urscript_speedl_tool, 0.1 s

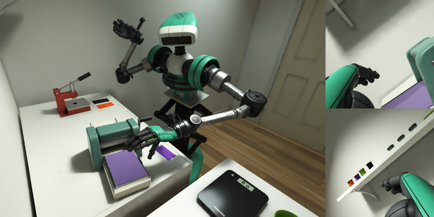R -156 45 916, 38 -3 -92, -84 -42 -34, 96, tips 15 -12 123, 21 106 124, 4 106 125, -13 107 122, -28 104 102. L -53 410 470, -61 71 -36, 62 71 34, 96, tips 15 12 123, 21 -106 124, 4 -106 125, -13 -107 122, -28 -104 102. Camera 1325, 3 45 89, 100 -7 0

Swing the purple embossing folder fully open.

speedl(in_tool([0.000, 0.000, 0.000, 0.00, 0.00, 0.00]), a=5) # right
rq_move(0) # right
set_thumb([0.000, 0.000, 0.000]) # right
set_index([0.000, 0.000, 0.000]) # right
set_middle([0.000, 0.000, 0.000]) # right
set_ring([0.000, 0.000, 0.000]) # right
set_little([0.000, 0.000, 0.000]) # right
speedl(in_tool([0.009, 0.004, 0.029, 0.00, 0.00, 0.00]), a=5) # left
rq_move(0) # left
set_thumb([0.000, 0.000, 0.000]) # left
set_index([0.000, 0.000, 0.000]) # left
set_middle([0.000, 0.000, 0.000]) # left
set_ring([0.000, 0.000, 0.000]) # left
set_little([0.000, 0.000, 0.000]) # left
